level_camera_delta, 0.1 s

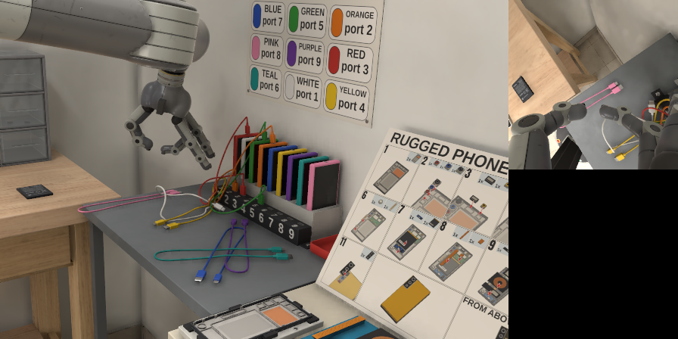R -218 355 1316, -21 96 20, 97 22 -3, 19, tips 0 -22 158, 30 125 157, 0 20 160, -30 125 157. Base. Camera 473, 1 29 96, 100 -4 0

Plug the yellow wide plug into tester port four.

R500524500500500500501t500500500i500500500m500500500r500500499 B500500500
